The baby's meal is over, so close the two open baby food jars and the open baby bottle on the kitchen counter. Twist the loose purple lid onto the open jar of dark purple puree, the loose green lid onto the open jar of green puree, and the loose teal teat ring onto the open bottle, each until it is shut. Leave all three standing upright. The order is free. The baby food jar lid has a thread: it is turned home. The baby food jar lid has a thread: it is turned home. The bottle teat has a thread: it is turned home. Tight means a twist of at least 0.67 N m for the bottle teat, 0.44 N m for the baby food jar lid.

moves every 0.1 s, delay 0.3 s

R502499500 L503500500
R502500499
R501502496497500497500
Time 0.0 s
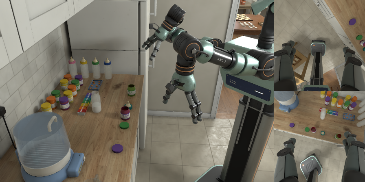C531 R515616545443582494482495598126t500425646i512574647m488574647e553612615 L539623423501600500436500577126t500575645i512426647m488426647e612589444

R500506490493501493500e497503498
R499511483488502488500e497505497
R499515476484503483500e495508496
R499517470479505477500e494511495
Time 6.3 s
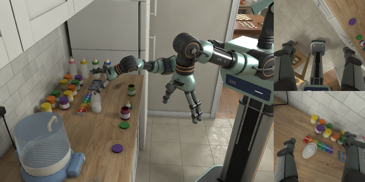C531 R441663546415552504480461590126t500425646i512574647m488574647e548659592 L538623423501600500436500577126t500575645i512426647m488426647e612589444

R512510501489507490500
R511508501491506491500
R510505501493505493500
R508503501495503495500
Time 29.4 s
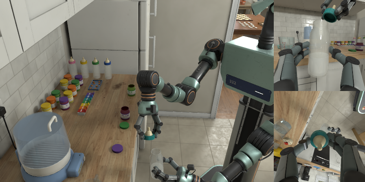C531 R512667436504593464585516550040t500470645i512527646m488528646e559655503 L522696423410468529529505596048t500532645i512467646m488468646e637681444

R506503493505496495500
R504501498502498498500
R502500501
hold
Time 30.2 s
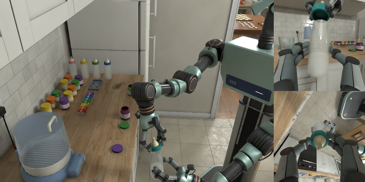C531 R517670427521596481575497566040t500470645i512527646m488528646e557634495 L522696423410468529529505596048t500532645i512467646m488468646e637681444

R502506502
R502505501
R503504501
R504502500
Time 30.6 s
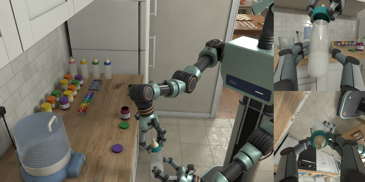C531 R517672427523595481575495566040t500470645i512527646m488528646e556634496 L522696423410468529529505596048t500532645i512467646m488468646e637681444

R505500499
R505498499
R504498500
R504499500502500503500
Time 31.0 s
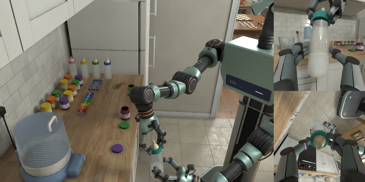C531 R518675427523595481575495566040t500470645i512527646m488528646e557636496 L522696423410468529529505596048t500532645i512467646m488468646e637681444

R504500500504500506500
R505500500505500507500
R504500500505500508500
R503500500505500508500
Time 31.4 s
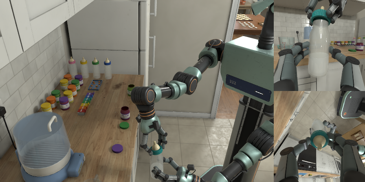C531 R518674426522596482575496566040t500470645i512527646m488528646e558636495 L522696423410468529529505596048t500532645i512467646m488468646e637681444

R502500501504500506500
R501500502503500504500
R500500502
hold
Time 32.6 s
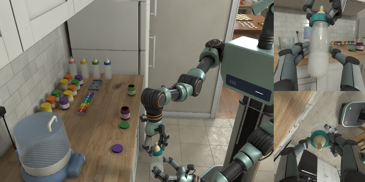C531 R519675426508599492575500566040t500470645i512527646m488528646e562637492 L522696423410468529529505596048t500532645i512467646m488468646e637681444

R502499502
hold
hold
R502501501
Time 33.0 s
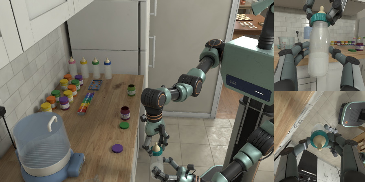C531 R519675426508599492575500566040t500470645i512527646m488528646e562637492 L522696423410468529529505596048t500532645i512467646m488468646e637681444

R502503501
R502505501
R502504501500502500500
R502502502500507499500
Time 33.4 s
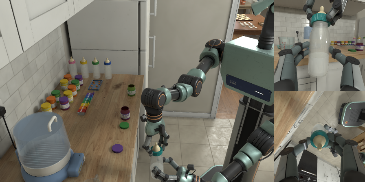C531 R519676426508599491575500566040t500470645i512527646m488528646e562637492 L522696423410468529529505596048t500532645i512467646m488468646e637681444

R502500502501516498500
R502500502502530497500
R502500501503543497500
R502500501504551496500
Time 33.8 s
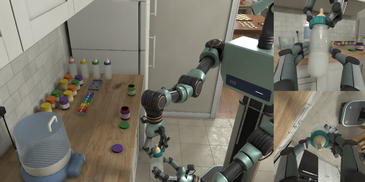C531 R519678426508599491578499562040t500470645i512527646m488527646e563638492 L522696423410468529529505596048t500532645i512467646m488468646e637681444

R501500501504554495500
R501500502504555495500
R501500502504555495500
R502500502504557495500
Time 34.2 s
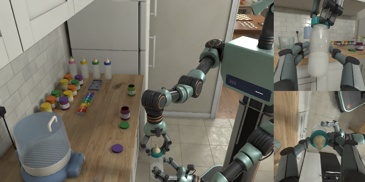C531 R519678426508599491599494513040t500470645i512527646m488527646e563638492 L522696423410468529529505596048t500532645i512467646m488468646e637681444

R502500501504556495500
R502500501505556495500
R501500501505556494500
R501500502504555495500
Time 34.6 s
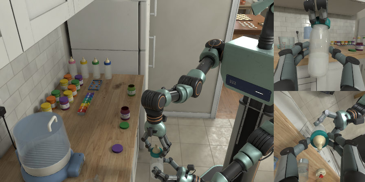C531 R519678426508599491571488430040t500470645i512527646m488527646e563639492 L522696423410468529529505596048t500532645i512467646m488468646e637681444

R501500502504556495500
R502500502504556495500
R502500502504556495500
R502500502505556495500
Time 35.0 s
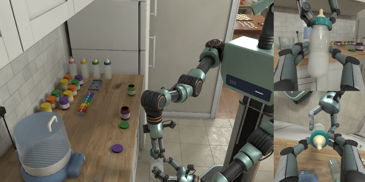C531 R519678426508599491508491401040t500470645i512527646m488527646e562638492 L522696423410468529529505596048t500532645i512467646m488468646e637681444

R502500502505556495500
R502500502504555495500
R502500502504556495500
R502499502504556494500
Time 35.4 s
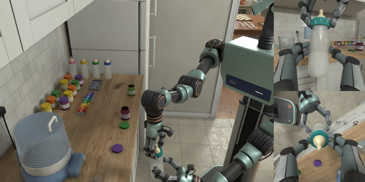C531 R519678426508599491434498425040t500470645i512527646m488527646e563638492 L522696423410468529529505596048t500533645i512467646m488468646e637681444

R502499502504556494500
R502500502505556494500
R502500501505554495500 Lt500476492m500520495
R502499501504549496500
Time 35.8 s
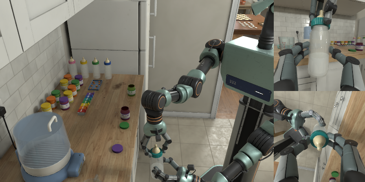C531 R519678426508599491400508505040t500470645i512527646m488527646e563639492 L522696423410468529529505596048t500533645i512467646m488468646e637681444

R502499501503540496500
R502500502501524497500
R502500502500510499500 Lt500479494i500523494m500524493
R501500503
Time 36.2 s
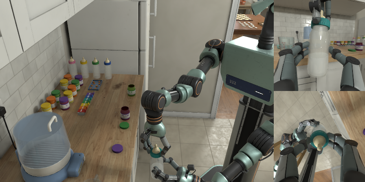C531 R519678426507599492429511570040t500470645i512527646m488527646e563638492 L522696423410468530530505595048t500531644i512466647m488466647e637681443

hold
R501499502501504500500
R501499502502515499500
R501499502502525498500
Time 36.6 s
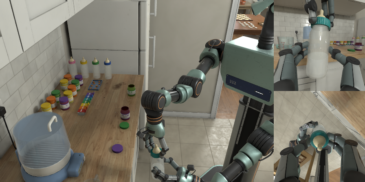C531 R519678426508599491439512578040t500470645i512527646m488527646e563639492 L522696424410468530530505595047t500530644i512466647m488467647e637680443

R501500502502521499500 Lm500521494
R500500502501511500500
Lm500516495
hold
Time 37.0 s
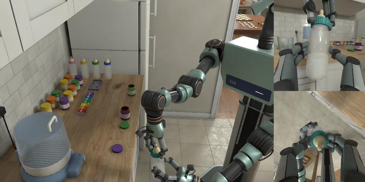C531 R519678426508599491453512588040t500470645i512527646m488527646e563638492 L522696424410468531531505595046t500530644i512466647m488468647e637680443

R500500503501504500500
R500500503502517499500
R500500503504530498500
R500500503503524499500
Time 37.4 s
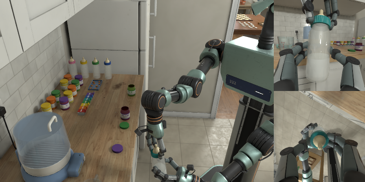C531 R519678425508599490461512591040t500470645i512527646m488527646e563639492 L522696424410468530530505595044t500530644i512467647m488471646e637680443

Rt500523493i500480493 Lt500479494i500523494m500511498
hold
R499501503502501501500 Li500524493
hold
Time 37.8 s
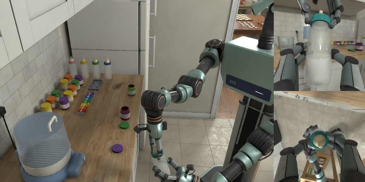C531 R519678425509599490488511599040t500470645i512527647m488527646e563639492 L521696424410469530530505595035t500526643i512470647m488479644e637681444

hold
R500500504 Lt500485495i500518495m500506498
Lt500495499i500506499m500502500
Lt500501500i500499500m500499500
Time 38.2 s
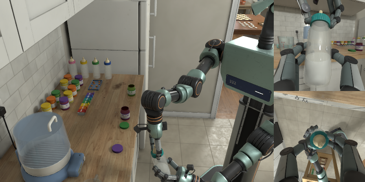C531 R519678425509599490489511599040t500470645i512527647m488527646e563638492 L521696424410469529530504595034t500525644i512470647m488479645e637681444

Lt500502500i500498500m500497500
Lt500502500i500497500m500496500
Lt500502500i500496500m500496500
Lt500511500i500488499m500482500
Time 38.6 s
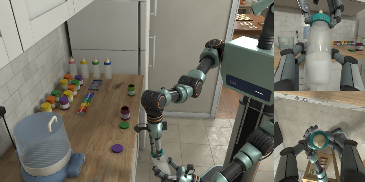C531 R519678425509599490490511599040t500469645i512527647m488527646e563639492 L522696424410468529529505595036t500527644i512469647m488479645e637681444

Lt500514500i500490499m500478500
Lt500514500i500494500m500479500
Lt500505501i500499500m500493501
Lt500499501m500501501
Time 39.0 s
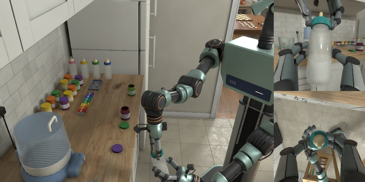C531 R519678426508599491490509599040t500469645i512526646m488527646e563639492 L522695423410468529529505596056t500537645i512461647m488467646e637681444

R501498501500496501500 Lm500504501
R501498501500490502500 Lt500498500m500503500
R502499500499479505500
R502500500499470507500
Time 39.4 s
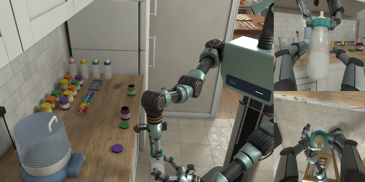C531 R519678426508599492490509599040t500469645i512526646m488527646e563639492 L522695423410468529529505596072t500545646i512458647m488455646e637681444

R502500501498462508500
R501499502497458509500
R502500502496455510500
R502500502495454510500
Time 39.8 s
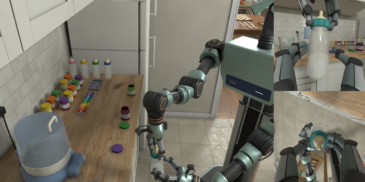C531 R519679426504600492463509593040t500469645i512526646m488527646e564640491 L522695423410468529529505596068t500543646i512458647m488458646e637681444

R501500502494455509500
R500500502493456508500
R500501502493459507500
R500501503494464505500
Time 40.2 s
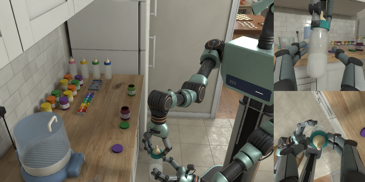C531 R519679426497599487415504553040t500469645i512526646m488527646e568647492 L522695423410468529529505596068t500543646i512458647m488458646e637681444

R500499502496475503500
R501499502497485502500
R501498501498493501500
hold
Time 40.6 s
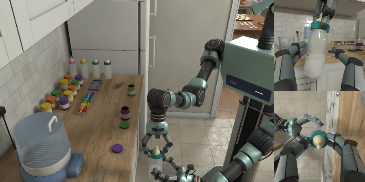C531 R519680426499597475400497492040t500469645i512526646m488527646e568654496 L522695423410468529529505596068t500543646i512458647m488458646e637681444

hold
Lm500501500
hold
hold
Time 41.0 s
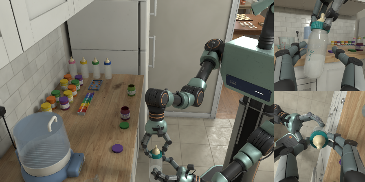C531 R518680426500596473402495483040t500469645i512526646m488527646e567655496 L522695423410468529529505596068t500543646i512458647m488457646e637681444

hold
R501498500
hold
Lm500502501
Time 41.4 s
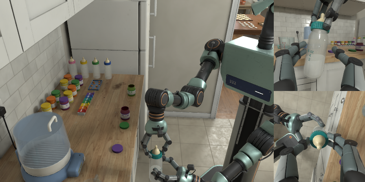C531 R518680426500596473402496483040t500469645i512526646m488527646e567655496 L522695423410468529529505596068t500543646i512458647m488457646e637681444

hold
hold
L501498499497499501500t500498500i500502500m500502500
L501498498495498502500t500494499i500505499m500504499
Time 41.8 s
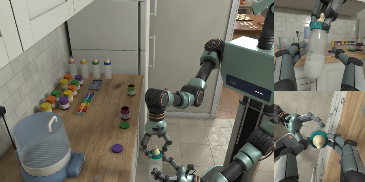C531 R518680426500596473402496483040t500469645i512526646m488527646e567654496 L522695423410468529529505596068t500543646i512458647m488457647e637681444

L500497497493497502500t500491499i500507499m500507499
L500498498493497502500t500501500i500499500m500500499
L501497499495498502500m500498500
hold
